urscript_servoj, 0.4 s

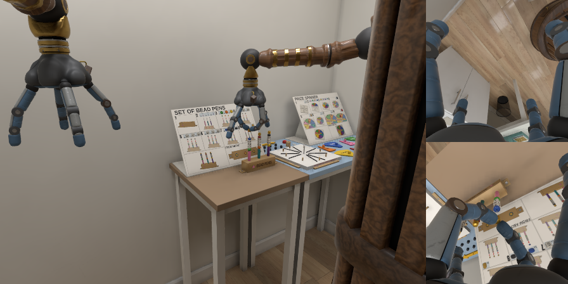R joints 37 42 -94 92 42 -89 38, 592 -51 980, 0 0 -100, 94 34 0, 6, tips 0 -12 162, 126 0 172, 0 13 162, -127 0 171. L joints 107 61 -106 114 57 -89 117, 420 572 1090, 0 0 -100, 26 -97 0, 195, tips 0 110 179, 110 0 179, 0 -110 179, -110 0 179. Torso joints 658. Base. Camera -261 470 1225, 89 -37 -28, -39 -92 -2
servoj([0.6389, 0.7389, -1.6387, 1.6068, 0.7366, -1.5516, 0.6567]) # right
rq_move(247) # right
set_thumb([0.000, -0.012, 0.162]) # right
set_index([0.126, 0.000, 0.172]) # right
set_middle([0.000, 0.013, 0.162]) # right
set_ring([-0.127, 0.000, 0.171]) # right
servoj([1.8670, 1.0641, -1.8562, 1.9931, 0.9939, -1.5449, 2.0437]) # left
rq_move(0) # left
set_thumb([0.000, 0.110, 0.179]) # left
set_index([0.110, 0.000, 0.179]) # left
set_middle([0.000, -0.110, 0.179]) # left
set_ring([-0.110, 0.000, 0.179]) # left
set_torso([0.658])
set_base([0.000, 0.000, 0.0000])

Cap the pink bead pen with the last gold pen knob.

servoj([0.6380, 0.7317, -1.6422, 1.5932, 0.7275, -1.5399, 0.6541]) # right
rq_move(255) # right
set_thumb([0.000, -0.010, 0.161]) # right
set_index([0.126, 0.000, 0.171]) # right
set_middle([0.000, 0.010, 0.160]) # right
set_ring([-0.126, 0.000, 0.171]) # right
servoj([1.8663, 1.0640, -1.8562, 1.9938, 0.9936, -1.5456, 2.0452]) # left
set_base([0.000, 0.000, -0.0004])
